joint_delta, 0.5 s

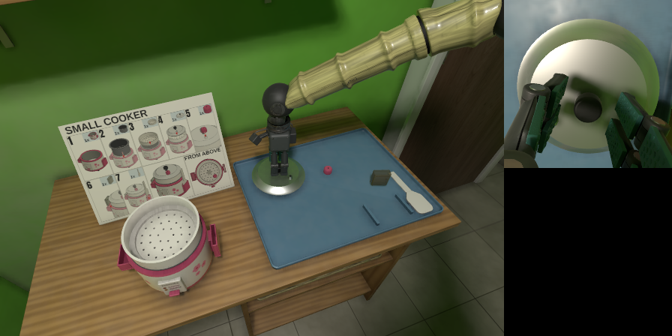R joints 123 32 42 100 116 60 -11, 766 -176 894, 0 0 -100, 87 -50 -1, 52. Torso joints 581. Base. Camera 267 184 1531, 61 -32 -73, -52 -85 -6

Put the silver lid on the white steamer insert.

R500498497501495497504460 B500500500
